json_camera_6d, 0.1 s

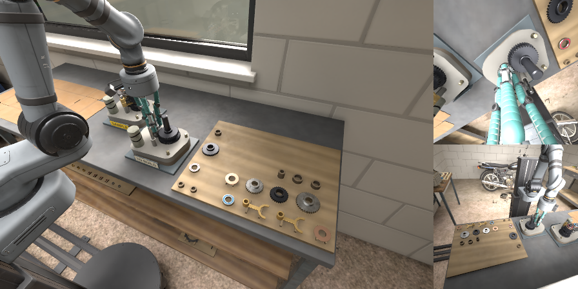R -220 -70 741, 4 72 70, 94 20 -26, 27. Base. Camera 557, -4 -71 -70
{"arm": {"position": [-0.220, -0.070, 0.741], "rotation": [0.330, -0.668, 0.667, 0.943, 0.205, -0.261], "gripper": 0.027}, "base": [0.000, 0.000, 0.000]}

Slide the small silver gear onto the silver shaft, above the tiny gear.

{"arm": {"position": [-0.220, -0.069, 0.742], "rotation": [0.331, -0.666, 0.669, 0.943, 0.206, -0.261], "gripper": 0.042}, "base": [0.000, 0.000, 0.000]}
